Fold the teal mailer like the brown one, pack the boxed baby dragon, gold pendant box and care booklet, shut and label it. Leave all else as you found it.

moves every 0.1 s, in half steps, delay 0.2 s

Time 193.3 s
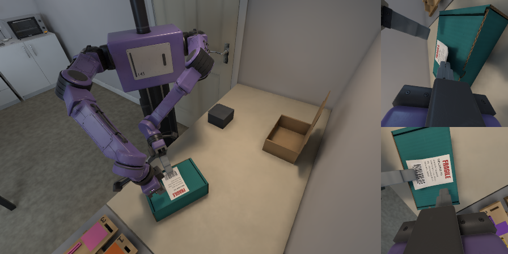C543 R468652330523597513548500412000e401571379 L468658350541550424477586544000e502574417

R524550515
R509532504
R502516501
hold
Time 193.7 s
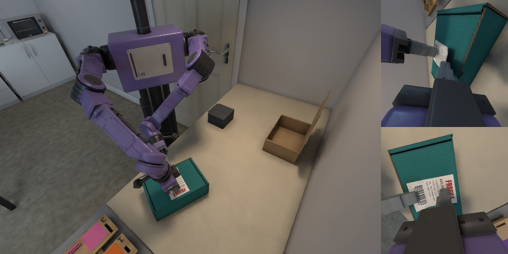C543 R476661334523597513547500412000e406577381 L468658350541550424476586544000e502575417

hold
L500496498
L500494498500500500510
L501494498500500500509
L498496500
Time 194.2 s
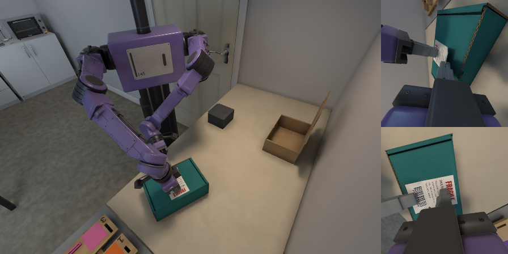C543 R476661334523597512547500412000e406577381 L468658350541550424476586544002e503575417

L491490514
R500510502 L484480528
R501498504 L476470545
R498486509 L473462558500500500520e500470502
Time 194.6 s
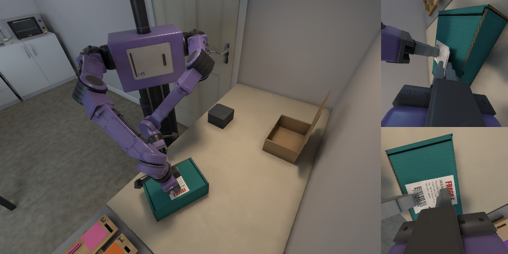C543 R476661334523597512547500412000e407577381 L467657351541550424476586544009e503574417

R485484532 L487458567
R473488552 L505454573500500500540
R471506552 L520452577
R480522536 L525454572
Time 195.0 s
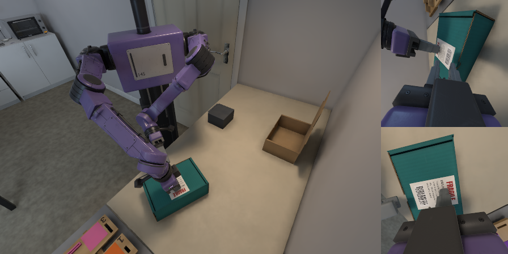C543 R475660337523597512547500412000e402571380 L464651360541551424476586545043e504567417

R492522516 L520468551e518466508
L514484525e509486504
R499498504 Le504498501
R494486510
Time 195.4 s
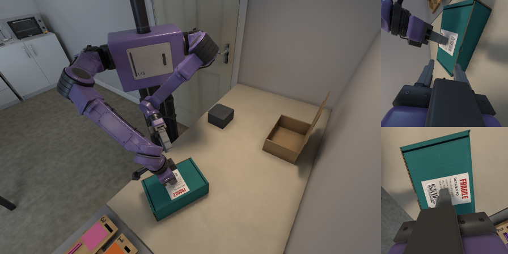C543 R472661342523597512547499412000e399569379 L467644371540550424476586544050e507560419

R483484533
R473488552
R473506552
R482522535
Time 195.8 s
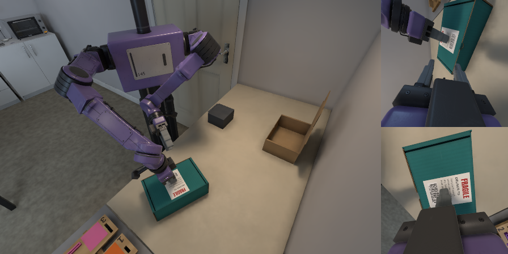C543 R470660345523597512547500412000e396564379 L467644371541551424476586545050e507560419

R491524514
R497512505
R499488502e492496500
R496464501500500500520e484482502
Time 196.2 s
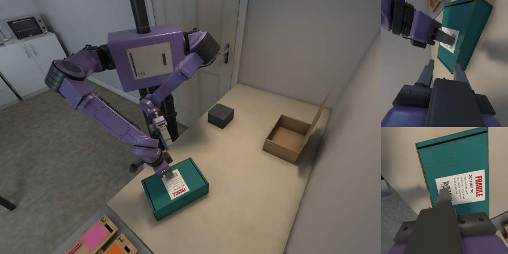C543 R467661350523597512547500412000e394563379 L467644372541550424476586544050e507560419

R474442488
R450430473500500500540
R430428463
R420428457500500500520
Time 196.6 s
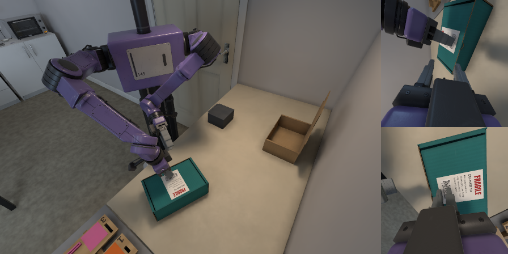C543 R465656349523597512547500412034e389559379 L467644371541550424476586544050e507560419

R418428458
R422432459
R446452472 L500500502
R470474485
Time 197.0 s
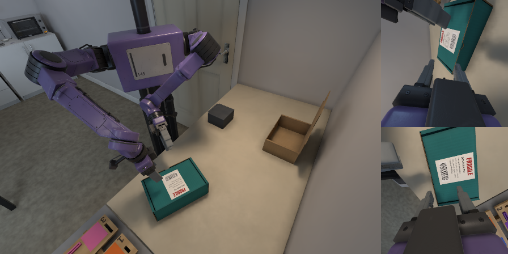C543 R453644342523597512547499412060e378553381 L467644371541550424476586545050e507561419

hold
hold
hold
hold
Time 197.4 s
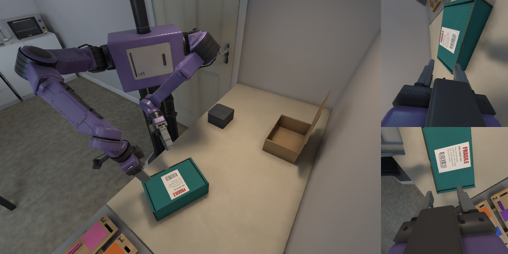C543 R447640340523597512547500412060e375552382 L467644372541550424476586544050e507560419

hold
hold
hold
hold
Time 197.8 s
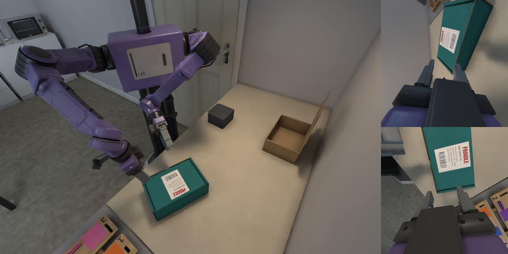C543 R447640340523597512547500412060e375552382 L467644372541550424476586544050e507560419

hold
hold
hold
hold
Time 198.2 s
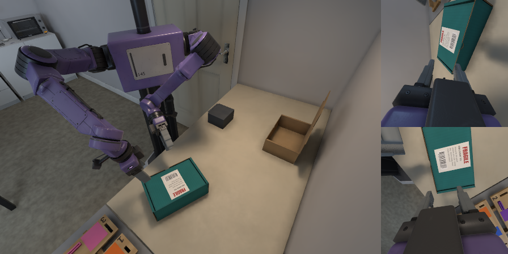C543 R448640340523597512547500412060e375552382 L467644372541550424476586544050e507560419

hold
hold
hold
hold
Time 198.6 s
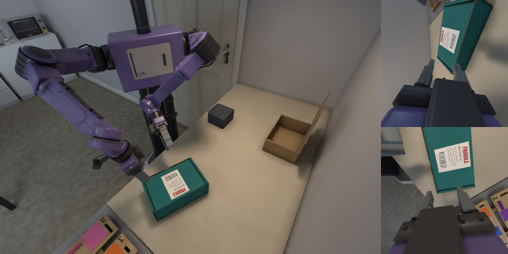C543 R447640340523597512547500412060e375552382 L467644372541550424476586544050e507560419

done
